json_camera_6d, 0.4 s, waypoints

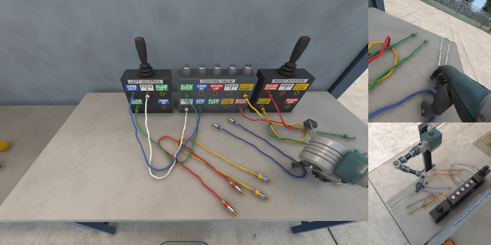R 455 167 535, 2 46 89, 99 11 -8, 43, tips 13 7 119, 15 87 119, 6 43 73, -10 40 63, -22 40 57. Base. Head 0 47. Camera 520, 0 -68 -73
{"arm": {"position": [0.455, 0.167, 0.535], "rotation": [0.132, -0.883, 0.451, 0.991, 0.108, -0.078], "gripper": 0.043, "thumb": [0.013, 0.007, 0.119], "index": [0.015, 0.087, 0.119], "middle": [0.006, 0.043, 0.073], "ring": [-0.010, 0.040, 0.063], "little": [-0.022, 0.040, 0.057]}, "base": [0.000, 0.000, 0.000], "head": [0.000, 0.821]}

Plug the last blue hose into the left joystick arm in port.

{"arm": {"position": [0.455, 0.165, 0.532], "rotation": [0.129, -0.883, 0.451, 0.991, 0.103, -0.084], "gripper": 0.043, "thumb": [0.015, 0.007, 0.118], "index": [0.016, 0.087, 0.119], "middle": [0.006, 0.044, 0.074], "ring": [-0.010, 0.040, 0.066], "little": [-0.022, 0.040, 0.058]}, "base": [0.000, 0.000, 0.000], "head": [-0.001, 0.821]}
